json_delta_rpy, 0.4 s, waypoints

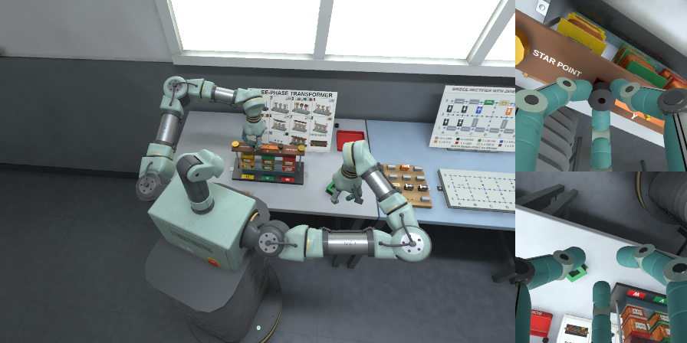R 333 -360 249, 1 0 -100, -13 99 0, 33, tips 0 -25 146, 21 12 147, -21 13 146. L 470 51 202, 0 0 -100, 98 -19 0, 18, tips 0 18 146, 14 -9 146, -14 -8 146. Base. Camera -287 -358 1175, 52 28 -81, 43 -90 -3

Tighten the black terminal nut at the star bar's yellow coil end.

{"right": {"position": {"x": -0.1, "y": -0.2, "z": 0.0}, "thumb": {"thumb_x": 0.0, "thumb_y": 0.8, "thumb_z": 0.0}, "index": {"index_x": -0.1, "index_y": -0.1, "index_z": 0.5}, "middle": {"middle_x": 0.0, "middle_y": 0.2, "middle_z": 0.0}}, "left": {"position": {"x": 0.9, "y": 1.6, "z": -0.2}, "rotation": {"roll": -0.1, "pitch": 0.1, "yaw": -59.5}, "grip": 0.03, "thumb": {"thumb_x": 0.0, "thumb_y": -13.0, "thumb_z": -6.0}, "index": {"index_x": -12.0, "index_y": 11.0, "index_z": -8.0}, "middle": {"middle_x": 16.7, "middle_y": 9.0, "middle_z": -9.0}}}
